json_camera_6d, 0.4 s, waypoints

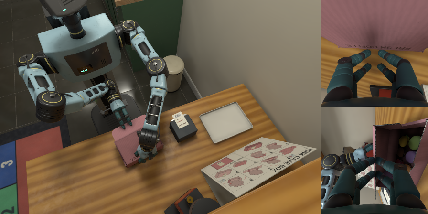R -166 91 887, 48 87 -14, -15 23 96, 0, tips 18 -6 130, 19 7 130, -19 8 130, -19 -5 130. L -73 246 895, -11 56 82, 86 -36 36, 14, tips 18 15 131, 19 -15 131, -19 -15 131, -19 15 131. Base. Camera 1795, 2 -46 -89
{"right": {"position": [-0.166, 0.091, 0.887], "rotation": [-0.867, 0.436, -0.242, -0.150, 0.234, 0.961], "gripper": 0.000, "thumb": [0.018, -0.006, 0.130], "index": [0.019, 0.007, 0.130], "middle": [-0.019, 0.008, 0.130], "ring": [-0.019, -0.005, 0.130]}, "left": {"position": [-0.073, 0.246, 0.895], "rotation": [-0.495, -0.748, 0.441, 0.862, -0.359, 0.359], "gripper": 0.014, "thumb": [0.018, 0.015, 0.131], "index": [0.019, -0.015, 0.131], "middle": [-0.019, -0.015, 0.131], "ring": [-0.019, 0.015, 0.131]}, "base": [0.000, 0.000, 0.000]}

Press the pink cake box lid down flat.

{"right": {"position": [-0.168, 0.100, 0.904], "rotation": [-0.867, 0.434, -0.245, -0.095, 0.338, 0.936], "gripper": 0.000, "thumb": [0.018, 0.001, 0.127], "index": [0.019, -0.010, 0.120], "middle": [-0.019, -0.008, 0.121], "ring": [-0.019, 0.011, 0.122]}, "left": {"position": [-0.078, 0.247, 0.903], "rotation": [-0.495, -0.749, 0.441, 0.862, -0.359, 0.359], "gripper": 0.014, "thumb": [0.018, 0.015, 0.131], "index": [0.019, -0.015, 0.131], "middle": [-0.019, -0.015, 0.132], "ring": [-0.019, 0.016, 0.131]}, "base": [0.000, 0.000, -0.001]}
